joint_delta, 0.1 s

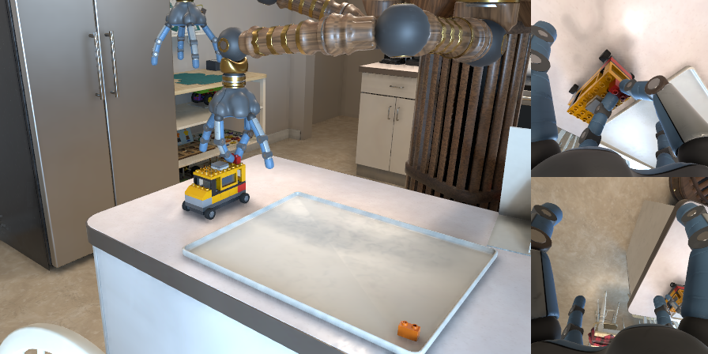R joints 51 107 -84 82 106 -97 -56, 752 -351 1233, 0 0 -100, 0 100 0, 195, tips 0 -110 179, 109 0 179, 0 109 179, -109 0 179. L joints 31 97 -97 90 96 -83 88, 744 114 1039, 1 2 -100, -87 -50 -2, 8, tips 0 13 178, 116 0 177, 0 -15 178, -116 0 177. Torso joints 343. Base. Camera 1128 1309 1439, -35 -87 -35, -93 37 1

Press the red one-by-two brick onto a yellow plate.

Rr500500500 L500500500500500500500496t500500500i501500500r500500500
